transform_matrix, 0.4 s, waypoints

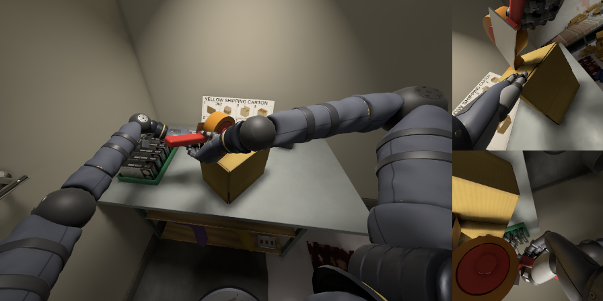R 514 -77 1106, 96 28 -9, -22 48 -85, 17, tips 14 26 125, 21 56 125, 4 59 125, -13 62 122, -27 65 109. L 629 -46 960, -4 -29 -96, 13 95 -29, 30, tips 55 -104 74, 27 -144 96, 4 -155 101, -18 -145 97, -40 -125 83. Base. Head -19 41. Camera 129 -27 1397, 71 -24 -66, -33 -95 0
right matrix: 0.196 -0.217 0.956 0.514 -0.830 0.482 0.280 -0.077 -0.522 -0.849 -0.086 1.106; gripper: 0.017; thumb: 0.014 0.026 0.125; index: 0.021 0.056 0.125; middle: 0.004 0.059 0.125; ring: -0.013 0.062 0.122; little: -0.027 0.065 0.109
left matrix: -0.990 0.134 -0.037 0.629 0.139 0.947 -0.291 -0.046 -0.004 -0.294 -0.956 0.960; gripper: 0.030; thumb: 0.055 -0.104 0.074; index: 0.027 -0.144 0.096; middle: 0.004 -0.155 0.101; ring: -0.018 -0.145 0.097; little: -0.040 -0.125 0.083
base: 0.000 0.000 0.000
head: -0.332 0.722

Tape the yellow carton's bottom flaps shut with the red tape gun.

right matrix: 0.222 -0.165 0.961 0.491 -0.893 0.361 0.268 -0.026 -0.392 -0.918 -0.067 1.076; gripper: 0.002; thumb: 0.029 0.066 0.106; index: 0.020 0.050 0.122; middle: 0.004 0.051 0.122; ring: -0.012 0.053 0.119; little: -0.026 0.059 0.108
left matrix: -0.990 0.132 -0.039 0.630 0.138 0.951 -0.275 -0.046 0.000 -0.278 -0.961 0.957; gripper: 0.028; thumb: 0.055 -0.104 0.075; index: 0.027 -0.142 0.098; middle: 0.004 -0.151 0.105; ring: -0.018 -0.143 0.099; little: -0.040 -0.124 0.084
